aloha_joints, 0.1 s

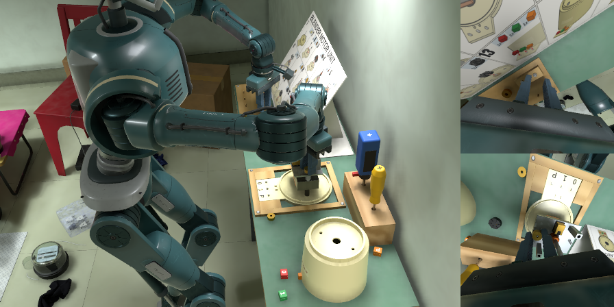R joints 98 30 -113 104 -87 70 44, 434 -109 907, 0 0 -100, -46 89 0, 19. L joints 68 64 -89 118 72 -79 10, 373 268 852, 0 1 -100, -72 -69 -1, 25. Torso joints 409. Base. Camera 217 -1039 1734, 2 78 -63, 99 -8 -7
[1.181, 1.114, -1.545, 2.060, 1.258, -1.373, 0.171, 0.22, 1.718, 0.529, -1.976, 1.808, -1.520, 1.220, 0.766, 0.17, 0.409, 0.000, 0.000, 0.000]

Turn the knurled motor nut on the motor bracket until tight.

[1.184, 1.114, -1.543, 2.062, 1.262, -1.376, 0.170, 0.22, 1.727, 0.526, -1.981, 1.806, -1.512, 1.218, 1.238, 0.08, 0.407, 0.000, 0.000, 0.000]
